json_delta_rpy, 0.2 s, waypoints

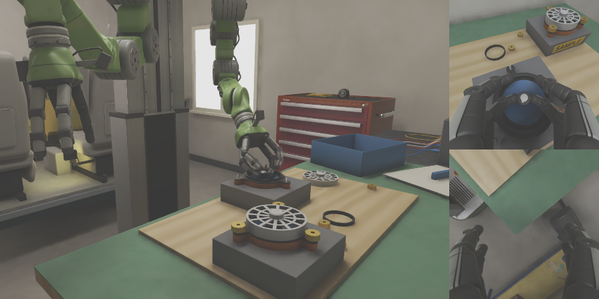R 357 -502 233, 15 2 -99, 78 -61 11, 126, tips 18 -74 147, 18 74 147, -18 74 147, -18 -74 147. L 425 -34 97, 69 -32 -65, -43 -90 0, 34, tips 18 25 147, 18 -25 147, -18 -17 146, -18 17 146. Base. Camera 907 -726 351, -65 72 -23, 74 67 1

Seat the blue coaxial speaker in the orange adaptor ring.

{"right": {"position": {"x": -0.1, "y": 0.1, "z": 0.1}}, "left": {"position": {"x": -0.8, "y": 0.9, "z": -1.4}, "rotation": {"roll": 0.1, "pitch": 0.1, "yaw": 0.0}, "grip": 0.28, "thumb": {"thumb_x": 0.0, "thumb_y": 0.7, "thumb_z": 0.3}, "index": {"index_x": 0.0, "index_y": -1.5, "index_z": 0.0}, "middle": {"middle_x": 0.0, "middle_y": -1.7, "middle_z": 0.1}, "ring": {"ring_x": 0.0, "ring_y": 1.3, "ring_z": 0.1}}}
